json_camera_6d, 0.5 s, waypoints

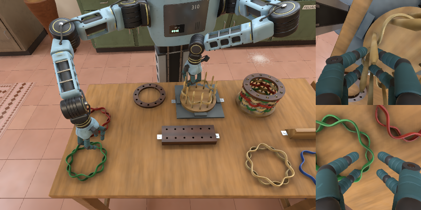R -266 150 782, 5 65 76, 51 -67 54, 31, tips 19 -24 131, 19 24 131, -19 23 131, -19 -24 131. L 168 -123 955, 1 59 81, 51 69 -51, 4, tips 18 11 130, 19 -9 130, -19 -10 130, -19 10 130. Base. Camera 742, -5 -65 -76
{"right": {"position": [-0.266, 0.150, 0.782], "rotation": [-0.859, -0.360, 0.365, 0.510, -0.673, 0.536], "gripper": 0.031, "thumb": [0.019, -0.024, 0.131], "index": [0.019, 0.024, 0.131], "middle": [-0.019, 0.023, 0.131], "ring": [-0.019, -0.024, 0.131]}, "left": {"position": [0.168, -0.123, 0.955], "rotation": [0.859, -0.420, 0.293, 0.511, 0.688, -0.515], "gripper": 0.004, "thumb": [0.018, 0.011, 0.130], "index": [0.019, -0.009, 0.130], "middle": [-0.019, -0.010, 0.130], "ring": [-0.019, 0.010, 0.130]}, "base": [0.000, 0.000, 0.000]}

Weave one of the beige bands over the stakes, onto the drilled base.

{"right": {"position": [-0.266, 0.150, 0.782], "rotation": [-0.859, -0.360, 0.365, 0.510, -0.673, 0.536], "gripper": 0.032, "thumb": [0.019, -0.024, 0.131], "index": [0.019, 0.024, 0.132], "middle": [-0.019, 0.024, 0.131], "ring": [-0.019, -0.023, 0.131]}, "left": {"position": [0.171, -0.109, 0.972], "rotation": [0.860, -0.418, 0.294, 0.511, 0.721, -0.468], "gripper": 0.000, "thumb": [0.019, -0.002, 0.124], "index": [0.017, 0.013, 0.118], "middle": [-0.021, 0.013, 0.117], "ring": [-0.021, -0.014, 0.116]}, "base": [0.000, 0.000, 0.000]}
